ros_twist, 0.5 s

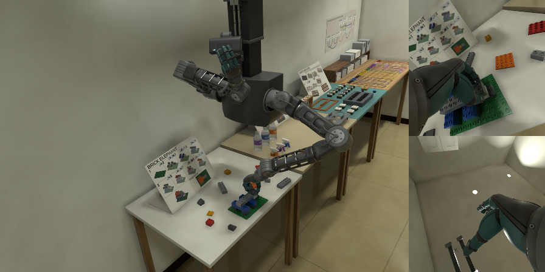R 396 159 1603, 11 -41 91, 63 73 25, 96, tips 15 -12 123, 21 106 124, 4 106 125, -13 107 122. L 242 177 823, -3 0 -100, -4 100 0, 27, tips 14 -25 124, 24 -65 125, 6 -67 124, -10 -42 56. Base. Camera 1350 999 1862, -62 -64 -44, -68 73 -11

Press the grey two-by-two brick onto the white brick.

right_twist: {linear: {x: 0.000, y: 0.000, z: 0.000}, angular: {x: 0.00, y: 0.00, z: 0.00}}
right_gripper: {position: 0.096}
right_thumb: {thumb_x: 0.000, thumb_y: 0.000, thumb_z: 0.000}
right_index: {index_x: 0.000, index_y: 0.000, index_z: 0.000}
right_middle: {middle_x: 0.000, middle_y: 0.000, middle_z: 0.000}
right_ring: {ring_x: 0.000, ring_y: 0.000, ring_z: 0.000}
left_twist: {linear: {x: 0.004, y: 0.006, z: -0.003}, angular: {x: 0.00, y: 0.00, z: 0.00}}
left_gripper: {position: 0.012}
left_thumb: {thumb_x: 0.000, thumb_y: 0.000, thumb_z: 0.000}
left_index: {index_x: 0.000, index_y: 0.000, index_z: 0.000}
left_middle: {middle_x: 0.000, middle_y: 0.000, middle_z: 0.000}
left_ring: {ring_x: 0.000, ring_y: 0.000, ring_z: 0.000}
cmd_vel: {linear: {x: 0.000, y: 0.000}, angular: {z: 0.000}}
